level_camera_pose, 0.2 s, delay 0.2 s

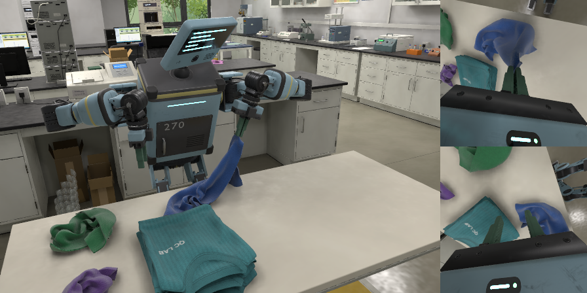R -278 481 1081, 1 100 0, -3 1 100, 46. L 61 457 1271, -33 94 -12, 87 35 35, 3. Base. Camera 1516, -1 37 93, 100 3 0
R430620520501600500497501600046 L515614568467594488587535535003 B500500500

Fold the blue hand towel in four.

L524603569460591485584542534002
